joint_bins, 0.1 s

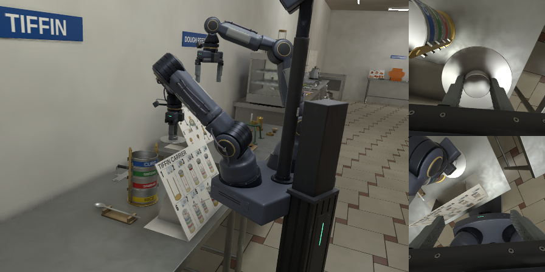R joints -48 33 8 57 -16 106 52, 371 68 538, 0 0 -100, 0 -100 0, 110. L joints 19 38 42 95 -47 71 -103, 483 163 264, 0 0 -100, 59 -81 0, 42. Torso joints 572. Base. Camera -731 1037 684, 72 -64 -26, -64 -76 7

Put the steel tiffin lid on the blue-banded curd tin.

128 128 128 128 128 128 128 255 139 119 131 128 133 131 113 76 128 128 128 128
